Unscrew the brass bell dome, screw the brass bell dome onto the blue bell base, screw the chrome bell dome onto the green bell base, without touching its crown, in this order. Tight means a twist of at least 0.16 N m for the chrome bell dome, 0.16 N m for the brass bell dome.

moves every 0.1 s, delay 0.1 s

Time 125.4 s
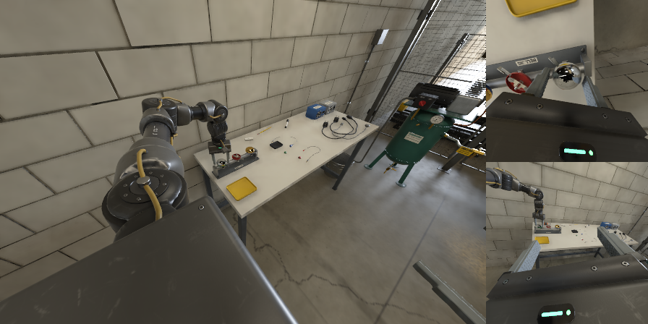C541 R579565274471507595587460529110e632558154 L470649416500600500403500476063e433560373

L500499500500545500500
L500499500500556500493
L500499500500560500500
L500499500500561500500
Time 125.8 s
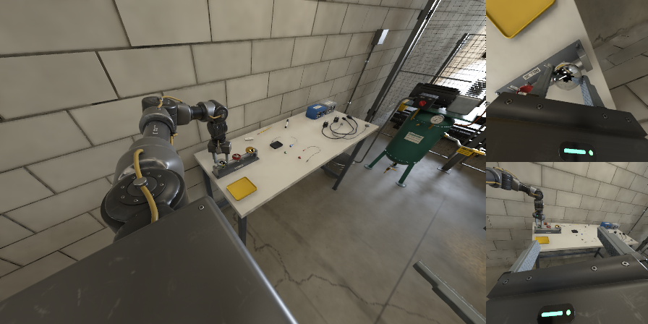C541 R579565274471507595587460529110e632558154 L470649416500600500403500525054e433559373

L501499500500562500500
L501499500500562500500e501496500
L501499500500562500500
L501499500500562500500
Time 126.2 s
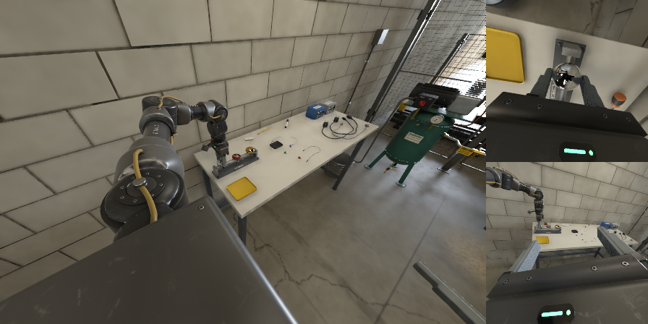C541 R579565274471507595587460529110e632558154 L470649416500600500455500589054e433559373

L501499500500561500500
L501499500500561500500
L501499500500562500500
L501499500500562500500e501496500
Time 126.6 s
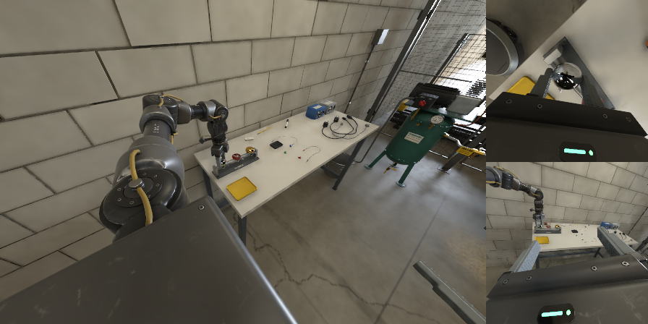C541 R579565274471507595587460529110e632557154 L470649416500600500538500593054e433558373

L500499500500562500500
L500499500500561500500
L500499500500562500500
L501499500500561500500
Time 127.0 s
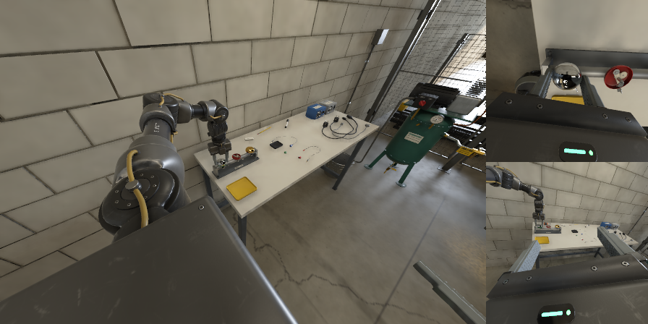C541 R579565274471507595587460529110e632557154 L470649416500600500595500531054e434557373

L501499500501562500500e499495500
L501499500501561500500
L500499500500562500500
L500499500500562500500
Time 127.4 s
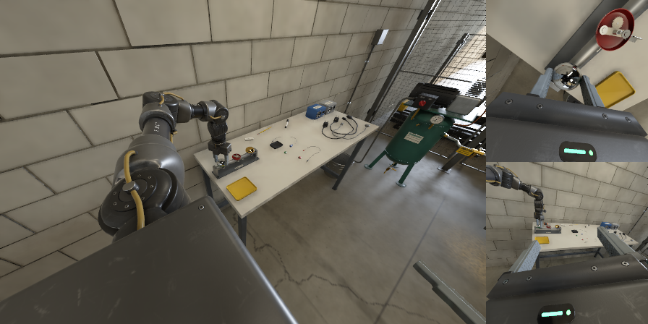C541 R579565274471507595587460529110e633558154 L470649416500600500586500449054e434556373

L500499500500562500500
L500499500500562500500
L500499500500562500500e501495500
L500499500500560500500
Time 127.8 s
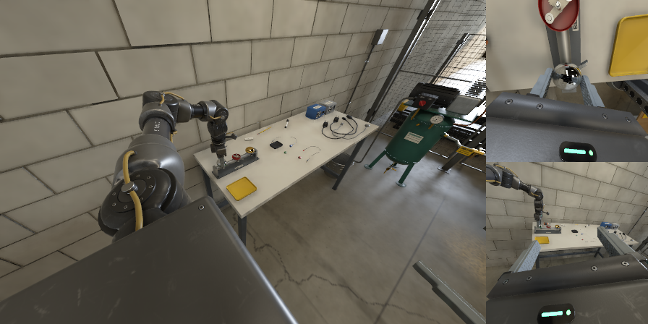C541 R579565274471507595587460529110e632558154 L470649416500600500517500401054e434556373

L501499500500553500500
L501499500500543500500
L500499500500527500500
hold
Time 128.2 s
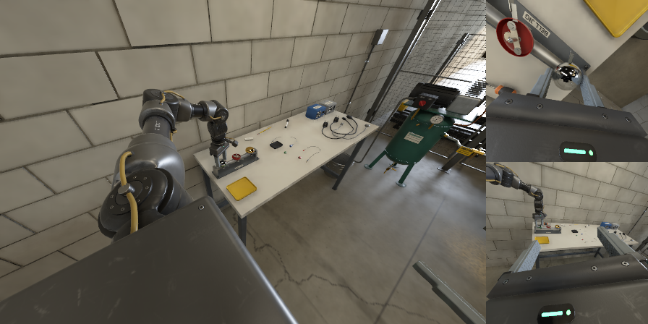C541 R579565274471507595587460529110e632558154 L470649416500600500446500416054e434554373

hold
hold
L500499500500484500510
L500499500500467500509
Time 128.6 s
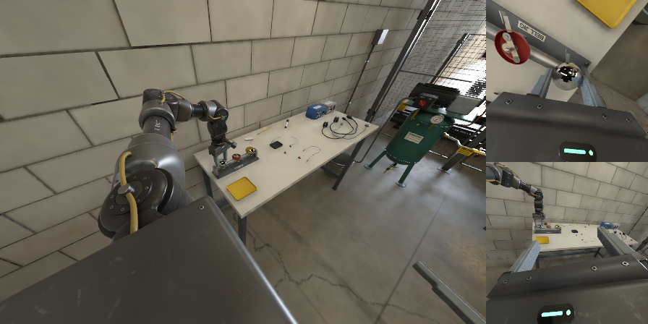C541 R578565274471507595587460529110e632558154 L470649416500600500438500421054e434554373

L500499500500452500500
L500499499500444500500
L500500499500440500500e499500499
L500500500500439500500
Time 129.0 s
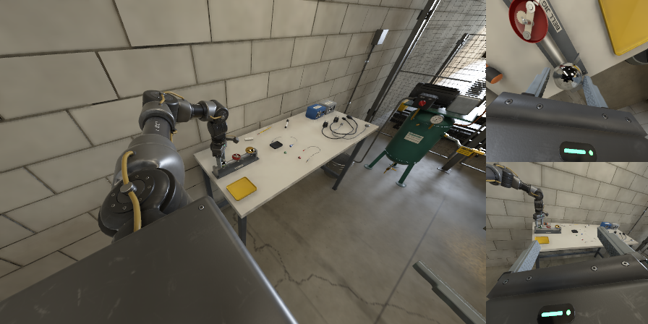C541 R578565274471507595587460529110e632558154 L470649416500600500493500400063e434555373

L500500500500438500500
L500500500500438500500
L500500500500438500500
L499500500500439500500
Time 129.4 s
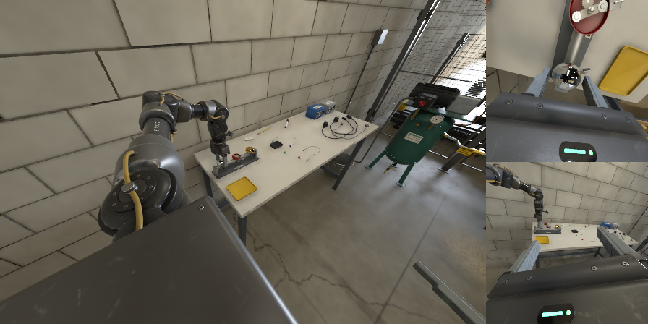C541 R579565274471507595587460529110e632558154 L470649416500600500571500430063e434556373

L499500499500439500500
L500499500500438500500e500499499
L501499500500438500500
L501499500500439500500
